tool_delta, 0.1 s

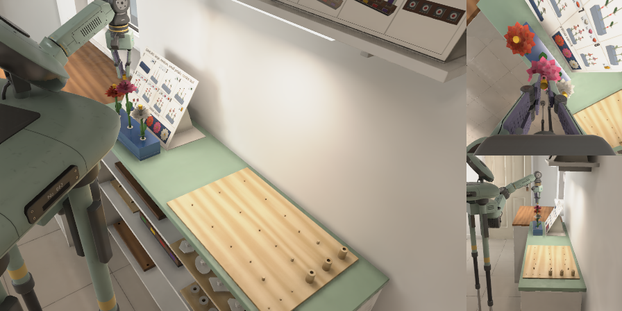R -354 581 1266, 1 100 0, 100 -1 2, 12. Base. Camera 878, 4 59 81, 100 -7 0

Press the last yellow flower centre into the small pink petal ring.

R501501505500500500494 B500500500
